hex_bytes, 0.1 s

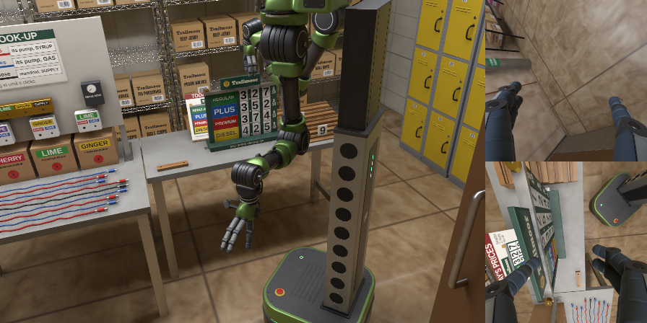R -1 592 1965, -2 100 -2, 28 -1 -96, 79, tips 0 -49 145, 12 47 146, -12 47 147. L -61 841 949, -31 81 -50, 42 59 69, 126, tips 0 75 145, 12 -74 147, -12 -74 147. Base. Camera 1760, -3 49 87, 100 6 0

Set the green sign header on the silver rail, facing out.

7FD80E8058008008005DC800800800800800800800800800800800800800800800000800800800800800800800800800800800800
